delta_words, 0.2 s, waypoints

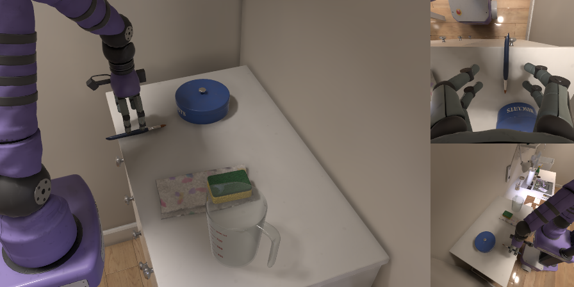R -227 719 887, 0 100 -1, -36 1 93, 77, tips 18 -47 146, 18 46 146, -18 47 146, -18 -46 146. Camera 790, 0 68 74, 100 0 0

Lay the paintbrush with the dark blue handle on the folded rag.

R right 1 down 1 tipaway 0 close 1t500500500i500500500m500500500r500500500
